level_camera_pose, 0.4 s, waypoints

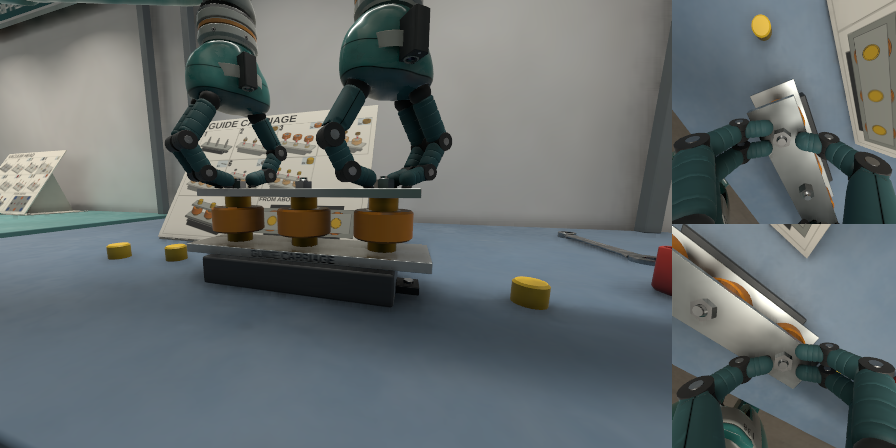R 47 -1 239, 1 100 0, 92 -1 40, 21, tips 0 -19 130, 12 19 131, -12 19 131. L -116 -2 289, 1 100 0, 65 -1 76, 21, tips 0 20 129, 12 -18 131, -12 -19 131. Base. Camera 100, 0 14 99, 100 0 0
R512500310501600500592499540021t500500500i500500500m500500500 L471500322501600500565499576021t500500500i500500500m500500500 B500500500

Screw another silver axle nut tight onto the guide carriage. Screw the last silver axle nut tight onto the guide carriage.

R512500309501600500523500597021t500501500i500501500 L471500322501600500478500598021m500499500
